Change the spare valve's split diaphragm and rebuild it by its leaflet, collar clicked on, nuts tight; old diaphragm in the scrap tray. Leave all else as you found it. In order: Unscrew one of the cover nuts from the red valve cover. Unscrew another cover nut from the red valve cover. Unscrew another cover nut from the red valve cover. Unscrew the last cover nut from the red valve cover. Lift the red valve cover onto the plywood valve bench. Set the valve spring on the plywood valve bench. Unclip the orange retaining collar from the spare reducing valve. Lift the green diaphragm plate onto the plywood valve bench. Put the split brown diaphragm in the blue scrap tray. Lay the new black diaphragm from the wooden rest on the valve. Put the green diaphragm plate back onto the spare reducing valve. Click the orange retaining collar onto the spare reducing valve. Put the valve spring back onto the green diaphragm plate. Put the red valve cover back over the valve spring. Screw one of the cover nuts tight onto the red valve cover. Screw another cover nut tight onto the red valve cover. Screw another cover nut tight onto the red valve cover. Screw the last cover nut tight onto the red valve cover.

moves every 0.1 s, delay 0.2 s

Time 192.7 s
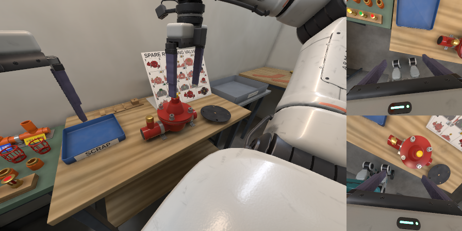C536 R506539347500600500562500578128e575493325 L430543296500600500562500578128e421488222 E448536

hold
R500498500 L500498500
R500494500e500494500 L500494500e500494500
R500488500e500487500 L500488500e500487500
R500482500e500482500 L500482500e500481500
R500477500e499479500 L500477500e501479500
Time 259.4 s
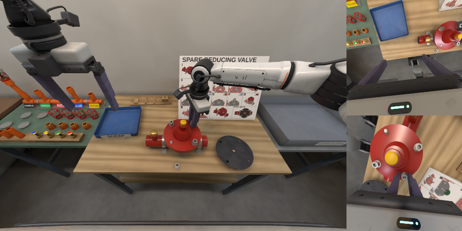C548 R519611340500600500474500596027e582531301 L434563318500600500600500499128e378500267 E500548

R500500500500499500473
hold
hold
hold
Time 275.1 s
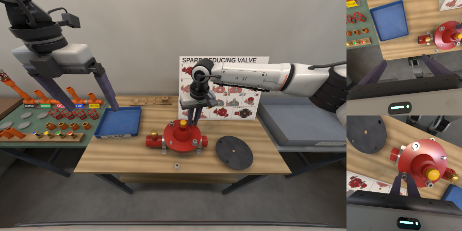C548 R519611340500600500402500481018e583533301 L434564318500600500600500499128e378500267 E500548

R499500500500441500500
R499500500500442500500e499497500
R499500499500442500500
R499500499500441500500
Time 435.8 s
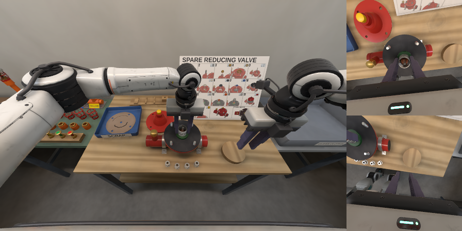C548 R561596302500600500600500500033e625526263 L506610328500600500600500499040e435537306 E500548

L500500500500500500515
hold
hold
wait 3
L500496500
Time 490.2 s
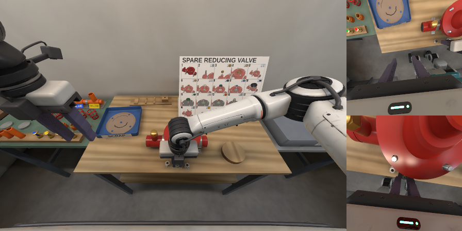C548 R501634299500600500600500501018e572542304 L429574298500600500600500499055e366527262 E500548

R498452502500494500500
R497462507500485500500
R494475514499473500500
R491487520500460500500
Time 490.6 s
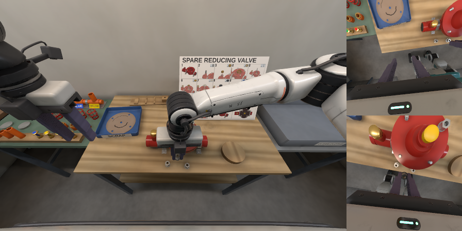C548 R500610300500600501600500508018e574530304 L429574298500600500600500499055e366527262 E500548

R490495523500452500500
R490499524500449500500
R492503522501455500500
R493508517501467500500
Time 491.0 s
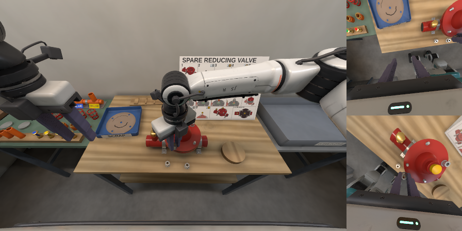C548 R496605308500600499577501563018e572528304 L429574298500600500600500499055e366527262 E500548

R495512511501480500500
R498513505501491500500
R500511501
R500507500
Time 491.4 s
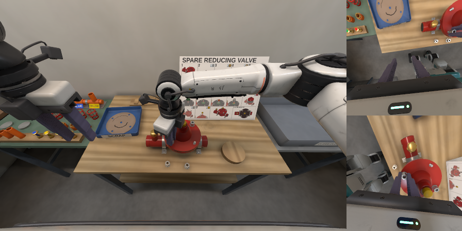C548 R494609314500600500544500590018e568531305 L429574298500600500600500499055e366527262 E500548

R500504499
hold
R500503499499500500500
hold
hold
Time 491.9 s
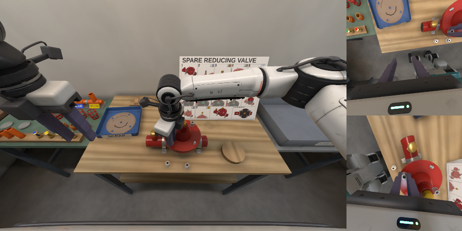C548 R494611315500600501543499590018e567533305 L429574298500600500600500499055e366527262 E500548

R500503499499524500500e499498500
R500503499499548500500
R500503499499557500500
R500503499499558500500
R500503499499559500500
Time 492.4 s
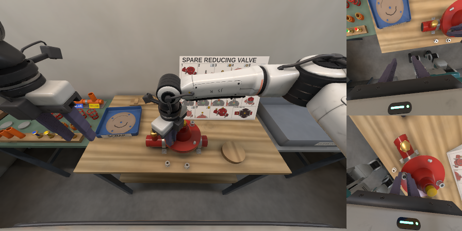C548 R494610315500600500571500571018e567531305 L429574298500600500600500499055e366527262 E500548

R500503499500559500500
R500503499500558501500
R500503499500558501500e500499500
R500503499500559500500
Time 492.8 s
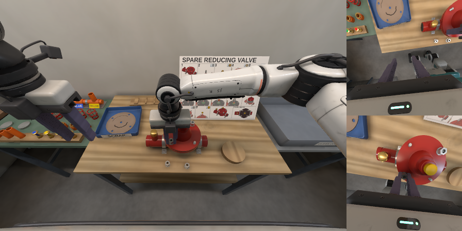C548 R494610315501600500600499492018e567531305 L429574298500600500600500499055e366527262 E500548

R500503499500559500500
R500503499500559501500
R500503499500558501500e500499500
R500503499500558500500
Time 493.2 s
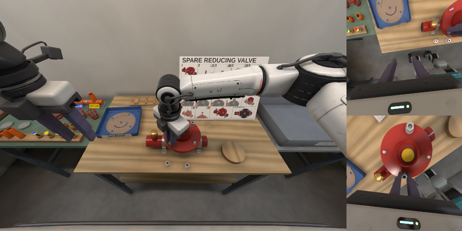C548 R494611315501600500559500419018e567531305 L429574298500600500600500499055e366527262 E500548

R500503499500559500500
R500503499500559500500
R500503499500559500500e499498500
R500503499500558500500
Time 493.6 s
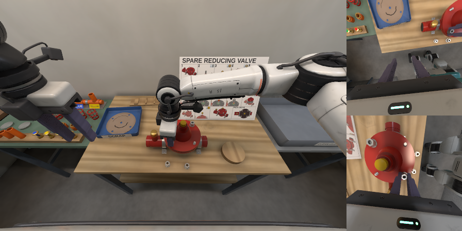C548 R494611315500600500477500403018e567531305 L429574298500600500600500499055e366527262 E500548

R500503499500558500500
R500503499500559500500
R500503499500559500500
R500503499500558500500e499497500
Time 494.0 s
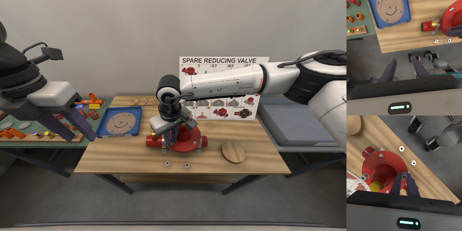C548 R494611315500600500411500454018e567530305 L429574298500600500600500499055e366527262 E500548

R500503499500558500500
R500503499500559500500
R500503499500559500500
R500503499500558500500e500495499
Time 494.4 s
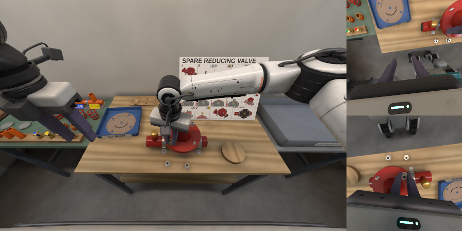C548 R494612315500600500404500527018e567529305 L429575298500600500600500499055e366527262 E500548

R500503499500554500500
R500503499500535500500
hold
R500503499500503500500
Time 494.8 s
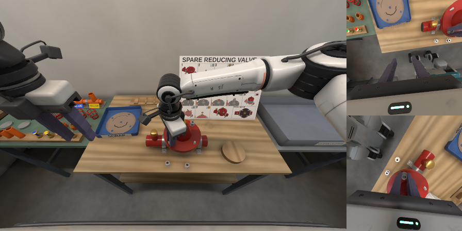C548 R494610315500600500457500590018e566526305 L429574298500600500600500499055e366527262 E500548

hold
hold
R500500500
hold
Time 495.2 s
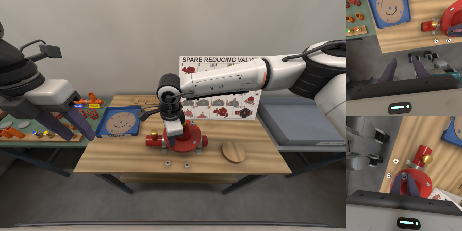C548 R494610315500600500477500597018e566526305 L429573298500600500600500499055e366527262 E500548

hold
hold
R500500500500500500510
R500500500500500500509
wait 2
R500500500500498500500
R500501500500480500500
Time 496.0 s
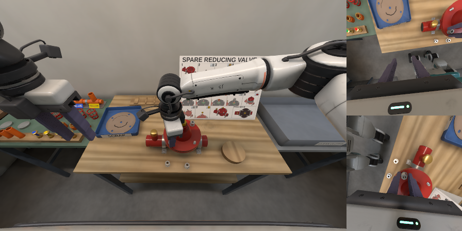C548 R494610315500600500477500597027e566526304 L429573298500600500600500499055e366527262 E500548

R500502499500458500500
R500502499500446500500
R500501499500442500500
R500500500500442500500
